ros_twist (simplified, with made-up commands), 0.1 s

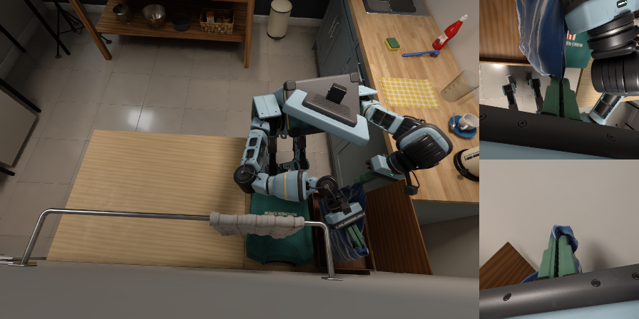R 694 -103 382, 96 24 -16, 23 -97 -10, 2. L 502 -40 422, 3 -40 -92, -28 -89 37, 3. Base. Camera 663 -520 1131, -40 11 -91, 19 98 4

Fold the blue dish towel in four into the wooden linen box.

right_twist: {linear: {x: -0.002, y: -0.016, z: 0.003}, angular: {x: 0.00, y: 0.00, z: 0.00}}
right_gripper: {position: 0.000}
left_twist: {linear: {x: -0.004, y: -0.011, z: 0.000}, angular: {x: 0.00, y: 0.00, z: 0.00}}
left_gripper: {position: 0.000}
cmd_vel: {linear: {x: 0.000, y: 0.000}, angular: {z: 0.00}}
